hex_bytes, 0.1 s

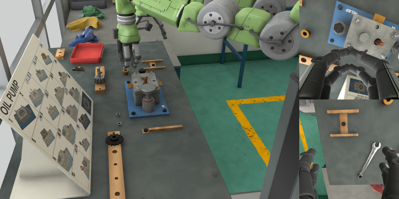R -18 495 1274, 0 100 0, -99 0 -13, 126, tips 18 -74 147, 18 74 146, -18 74 147, -18 -75 147. L -79 486 987, 0 100 0, 42 0 -91, 0, tips 18 8 145, 18 -6 145, -18 -4 145, -18 5 145. Base. Camera 606, -1 54 84, 100 2 0

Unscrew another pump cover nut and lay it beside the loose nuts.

80080080080080080000080080080080080080080080080080080080076B8708017FB801882FFF800800800800800800800800800800800800800800800
